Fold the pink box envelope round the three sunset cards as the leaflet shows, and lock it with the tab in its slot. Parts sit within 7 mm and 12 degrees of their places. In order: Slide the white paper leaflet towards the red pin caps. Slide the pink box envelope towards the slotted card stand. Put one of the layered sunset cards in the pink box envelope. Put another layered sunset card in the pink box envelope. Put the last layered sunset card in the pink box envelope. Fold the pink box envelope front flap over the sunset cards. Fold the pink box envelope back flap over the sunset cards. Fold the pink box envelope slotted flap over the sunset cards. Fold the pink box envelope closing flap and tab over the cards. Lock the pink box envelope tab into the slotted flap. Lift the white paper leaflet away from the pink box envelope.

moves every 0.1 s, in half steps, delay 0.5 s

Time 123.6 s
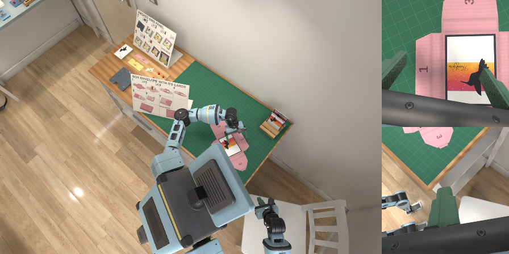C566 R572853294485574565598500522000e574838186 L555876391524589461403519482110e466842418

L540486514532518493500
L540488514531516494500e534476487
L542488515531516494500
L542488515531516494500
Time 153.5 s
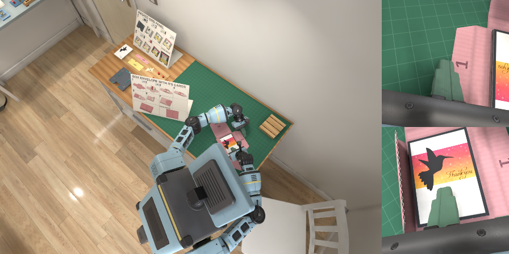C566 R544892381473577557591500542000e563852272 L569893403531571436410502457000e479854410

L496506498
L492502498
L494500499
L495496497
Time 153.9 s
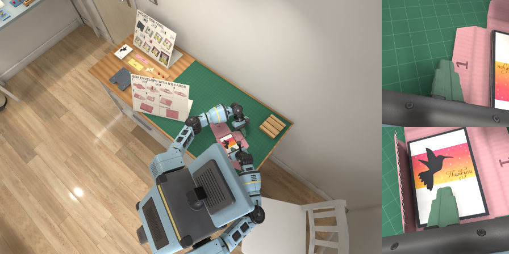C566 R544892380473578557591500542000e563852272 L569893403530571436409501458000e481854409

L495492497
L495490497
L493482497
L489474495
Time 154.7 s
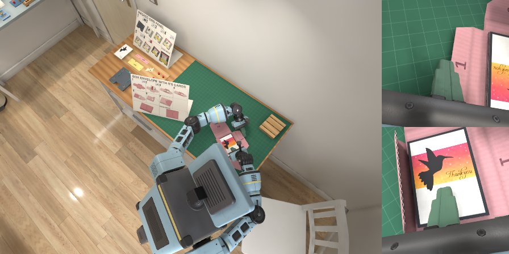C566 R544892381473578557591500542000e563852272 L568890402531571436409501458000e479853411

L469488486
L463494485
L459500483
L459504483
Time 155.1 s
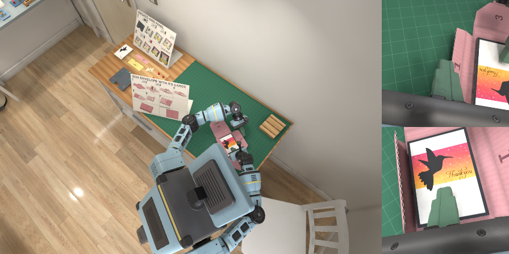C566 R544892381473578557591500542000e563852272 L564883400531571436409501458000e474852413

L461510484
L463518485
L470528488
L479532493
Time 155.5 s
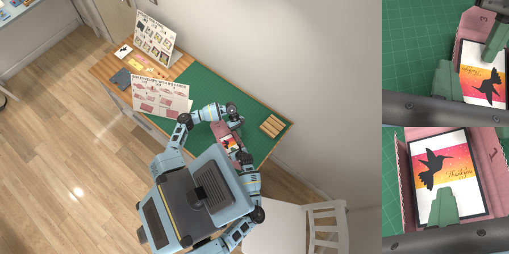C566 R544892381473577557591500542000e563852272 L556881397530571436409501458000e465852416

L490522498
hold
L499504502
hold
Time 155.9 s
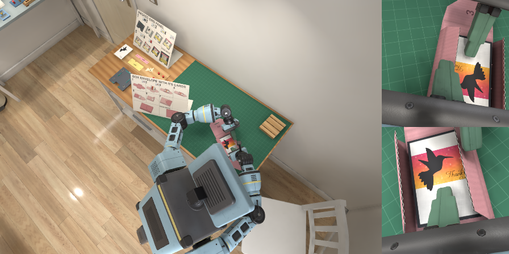C566 R544892381473578557591500542000e563852272 L548884393530570436409501458000e456853417

L499504502
L492508498
L483512494
L482510492
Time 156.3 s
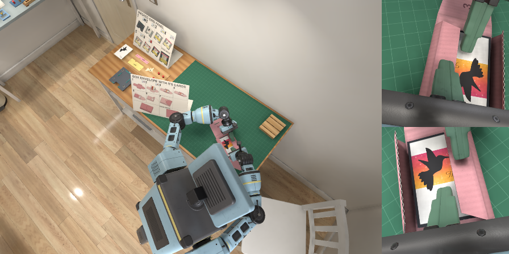C566 R544892381473577557591500542000e563852272 L547887392530570436409501458000e454853417

L484510492
L490514498
L497516501
L508512506
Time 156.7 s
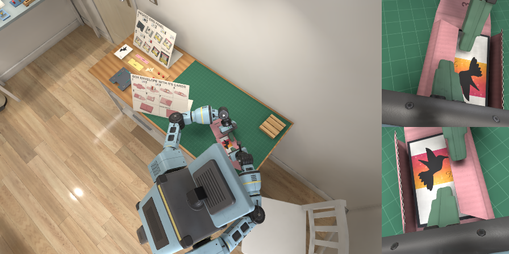C566 R544892381473577557591500542000e563852272 L545888392530570436409501458000e452853417

L519506511
L528504515
L528504515
L509484509e505486504
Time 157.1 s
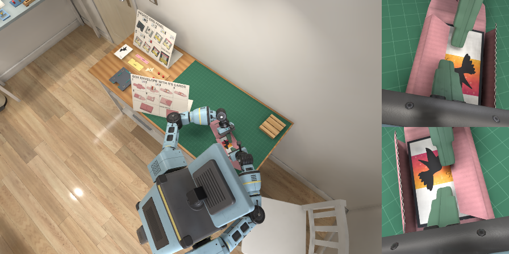C566 R544892381473577557591500542000e563852272 L543890391530570436409501458000e449853417

L487462509
L462448529
R503522499 L448452551500498500500
R503508499498500499500 L454466552499490502500
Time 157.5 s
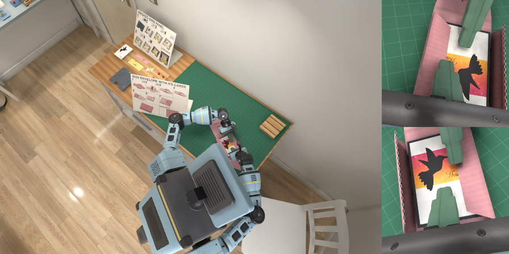C566 R544892381474577557591500542000e563852272 L546890393530570435409500459000e454854416

R503490497502500501535 L468482540501478503500
R505468494507500503500 L480490530501470503500
R505450489509500504540 L484492526501466503500
R507448485509500504540 L486496526501464503500
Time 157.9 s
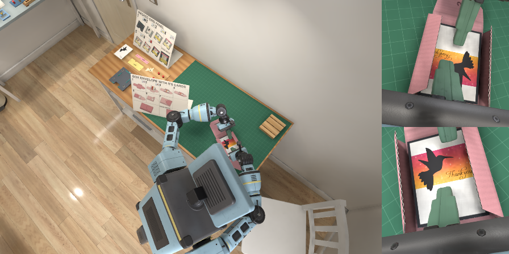C566 R544892381473577557591500542000e563852272 L539880398530571436409501458000e447848419

R508454484509500504540 L486498526501464503500
R506470487505500504540 L484500526501464503500
R503484493503500503540 L483500527500462504500
R499494497502500501531 L483498527500464504500
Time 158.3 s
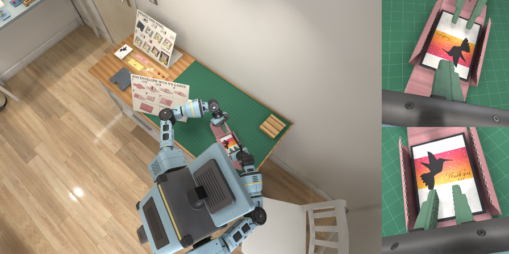C566 R545886379472574561591500542036e566852269 L534877406541572444420499440000e436842419

L483498527503464503500
L485498528503464503500
R500500500 L483500527501464503500
L483500527501464503500
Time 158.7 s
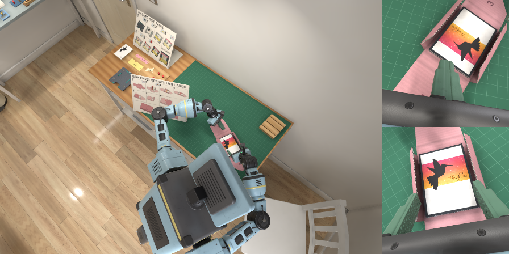C566 R546878377470571564591500542094e569850265 L530877412554573458441497420000e425834418

L481498527501464503500
L480500528501464503500
L480500528503464503500
L481498527503464503500
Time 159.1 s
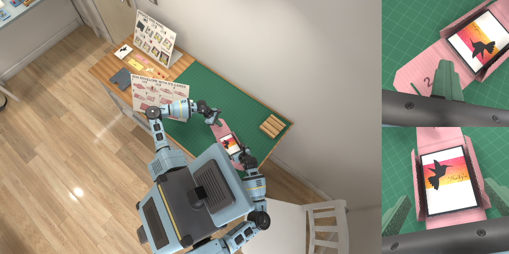C566 R546878376470571564591500542110e569850265 L527877418561575475465497406000e418827416

L481498527501464503500
L481500527501464503500
L482502525500464504500e489494495
L483504523500464504500
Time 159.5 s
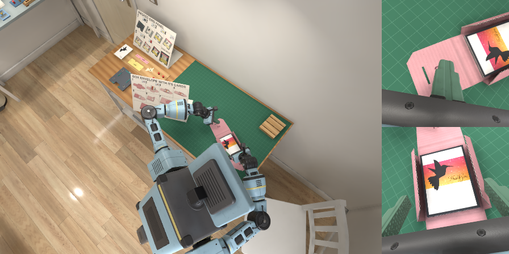C566 R546878376470571564591500542110e569850265 L523876424563577494492498400000e413820414

L485506524501464503500
L480518528501472503500
L477532531501480503500
L481544527
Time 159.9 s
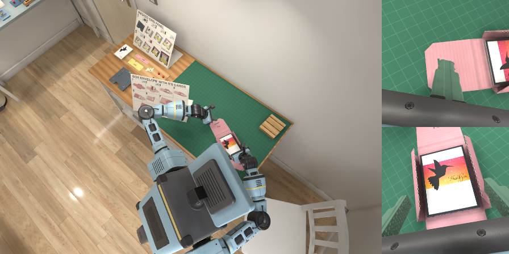C566 R546878376470571564591500542110e569850265 L518876430561579511520499402000e410816412

L489548519500496500500
L496532509
hold
L500500500
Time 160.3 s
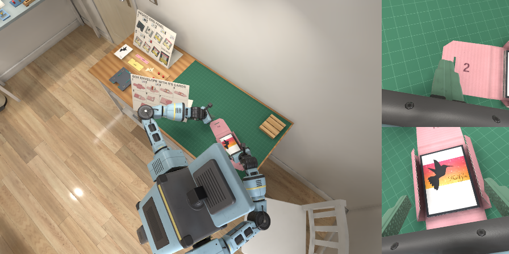C566 R546878376470571564591500542110e569850265 L514880436555580524540500408000e410816412

hold
R500502500 L500504500
R500510500500498500500 L497518497
R500518500 L495534496500498500500
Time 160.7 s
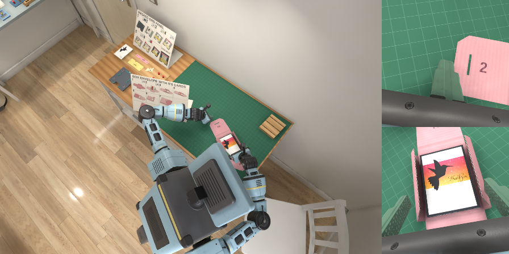C566 R546878376470571564591500542110e569850265 L513887438555580525542500409000e411817412

R499520502 L497534497
R499518502 L499524497
R500512500 L501512498
R501508498500500500487
R500508500
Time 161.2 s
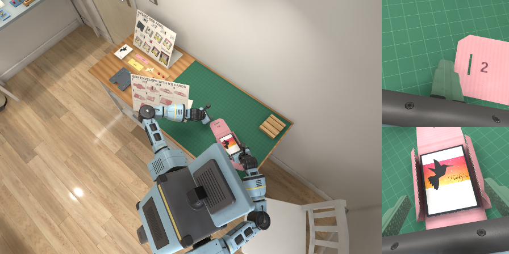C566 R546880376470571564590500543110e568851265 L512890438555580525542500409000e411818413

R500508500500500500474
R500510500
R502512501500500500490
R502514501500500500489
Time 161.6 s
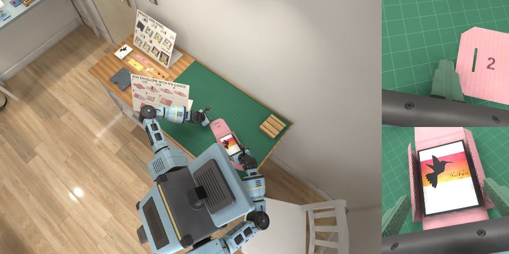C566 R546883377470571564590500543110e568853265 L512894438555580526543500410000e412819413

R500512500500500500492
R500514500
R502514501
R502510501
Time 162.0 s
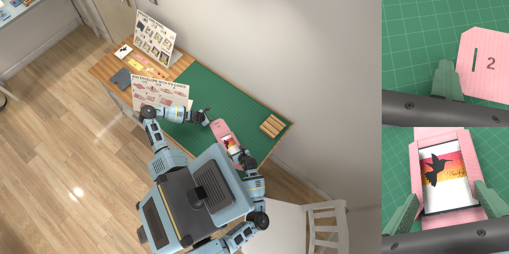C566 R546885376470571564590500543077e568854265 L512894438554580526543500410000e412819413

hold
hold
R500502500500500500497
hold
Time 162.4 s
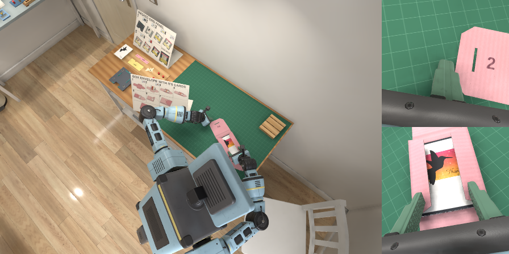C566 R546887376470571564590500543066e567855265 L512894438554580526543500410000e412819413

hold
hold
hold
hold
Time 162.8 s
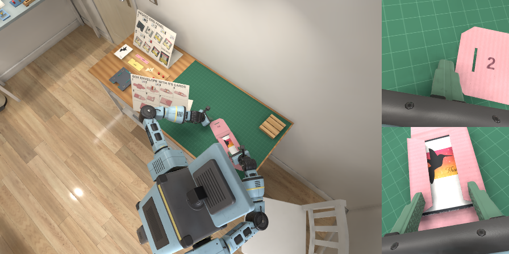C566 R546888376470570564590500543065e567856265 L512894438554580526543500410000e412819413

R502504501498500499508
R502508501
R502512501
R499516502
R499520502
R500522500
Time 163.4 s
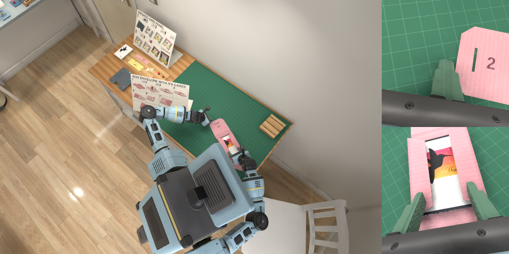C566 R546888376470571564590500543064e567856265 L512894438554580526543500410000e412819413

R500522500
hold
hold
L502504501
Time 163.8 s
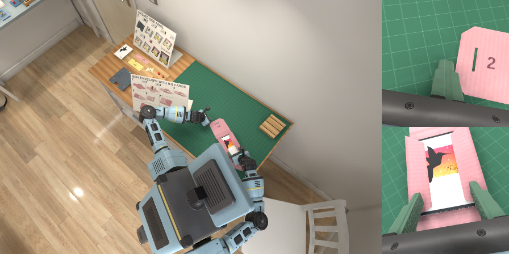C566 R546890376470570564590500543070e567856265 L512894437554580526543500410000e412819413

L502506501
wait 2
L503506497
L508504493
L509504489
L509504491
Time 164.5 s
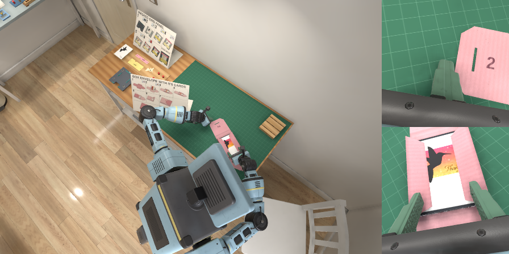C566 R546890376469570565590500543070e567857264 L512894437555580526543500410000e412819413

L505504494
L504502495
L504498495
L504494495
L502496501
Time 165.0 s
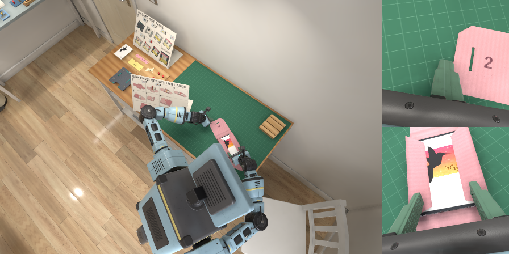C566 R546890376469570565590500543070e567857264 L513894436554580526543501410000e412820413

L499502506
L499506506
L501506503
L503504497
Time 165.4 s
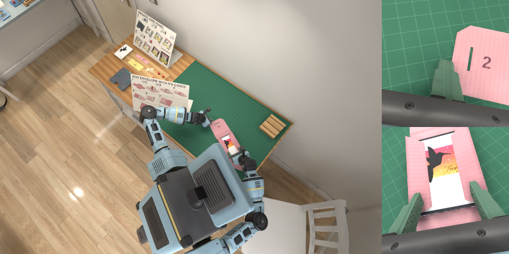C566 R546890376469570565590500543070e567857264 L513893436554580527543501410000e412820413

L504502495
L504498495
L504490495
L503474493
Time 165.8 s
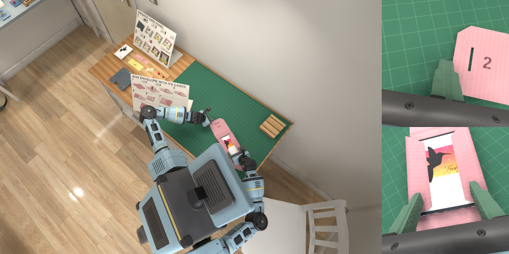C566 R546890376469570565590500543070e567857264 L513894436555580526543500410000e412820413

L504458491
L508450486
L510450483
L513452475
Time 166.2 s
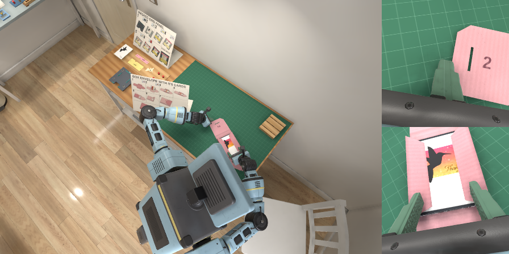C566 R546890376469570565590500543070e567857264 L513893436554580526543501410000e412820413

L515456472
L518460466
L522462462
L526466453
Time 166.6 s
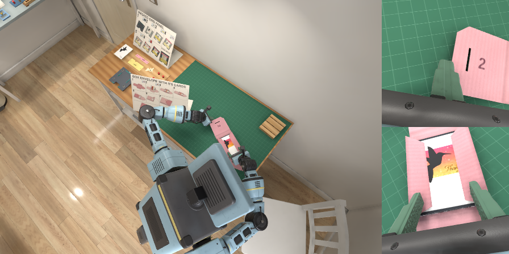C566 R546890376469570565590500543070e567857264 L514884434554580526543501410000e411816412

L529472441
L530484430
L529496427
L520516437
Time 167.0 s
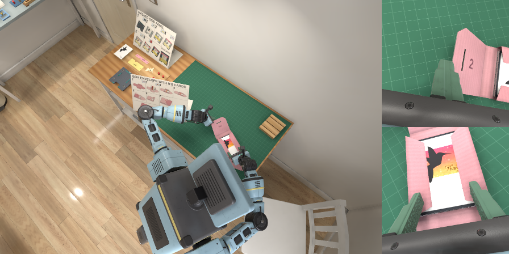C566 R546890376469570565590500543070e567857264 L517874428554580526543501410000e411817413

L513536453
L502560486
L493576515
L489578524
